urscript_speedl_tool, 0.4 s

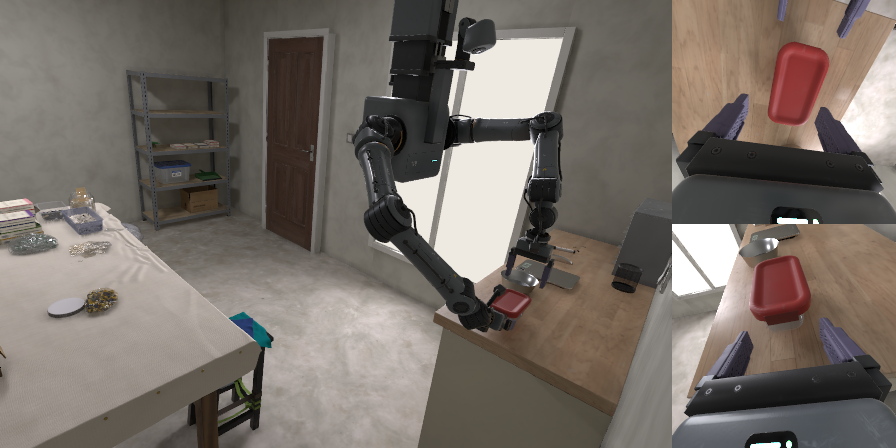R 549 628 983, 64 42 64, 71 1 -71, 94. L 652 521 1055, -2 100 -2, -74 0 68, 94. Base. Camera 814, 3 34 94, 100 -8 0

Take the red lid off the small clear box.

speedl(in_tool([-0.001, 0.000, 0.005, 0.01, 0.00, -0.02]), a=5) # right
rq_move(0) # right
speedl(in_tool([0.001, 0.012, 0.012, 0.00, 0.00, 0.00]), a=5) # left
rq_move(27) # left
set_base([0.000, 0.000, 0.000])
